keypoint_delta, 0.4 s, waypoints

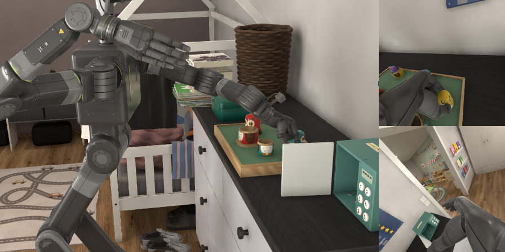R -41 185 1178, 82 38 42, 42 9 -90, 96, tips 15 -12 123, 21 106 124, 4 106 125, -13 107 122, -28 104 102. L 331 600 1579, 30 90 -31, -72 0 -70, 20, tips 16 -21 125, 15 -67 126, 6 -44 74, -10 -40 66, -22 -39 59. Camera 675, -1 31 95, 100 3 0

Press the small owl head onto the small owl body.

R500500500500500501500500501 L509464520496501503475501472t504457481i507541478m500500495r500500495l501500497
